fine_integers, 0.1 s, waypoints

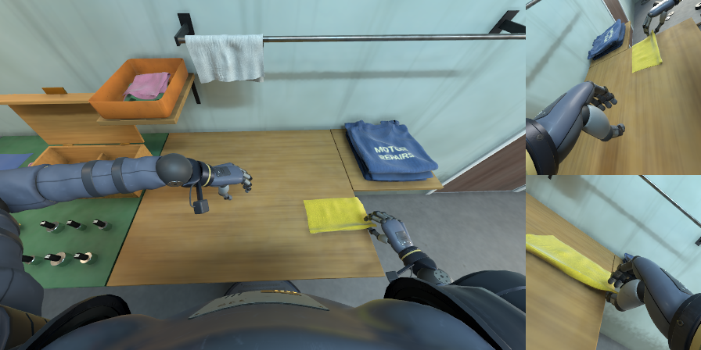R 331 -407 821, 57 14 -81, 81 8 58, 15, tips 15 33 124, 21 63 125, 4 64 125, -13 64 122, -27 64 109. L 407 63 962, 5 -9 -100, -44 89 -10, 44, tips 15 -18 124, 21 -76 126, 4 -76 126, -13 -77 122, -28 -78 109. Base. Head -3 54. Camera 123 -4 1454, 58 -3 -81, -5 -100 0
33130,-40702,82100,17895,20174,7136,1536,1497,3328,12351,2119,6342,12495,362,6386,12490,-1269,6358,12189,-2749,6443,10949,40722,6260,96196,-7054,30310,-1497,4352,1501,-1762,12439,2099,-7619,12552,379,-7609,12572,-1291,-7662,12184,-2751,-7834,10936,0,0,0,-493,9512

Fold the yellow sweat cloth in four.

33224,-40722,82179,17896,20174,7124,3064,1460,2312,12441,2066,6899,12561,362,7013,12541,-1268,6942,12186,-2799,7049,10940,40718,6257,96193,-7055,30311,-1498,4337,1513,-1818,12440,2096,-7632,12552,381,-7616,12568,-1289,-7678,12185,-2746,-7853,10934,-9,0,0,-479,9507
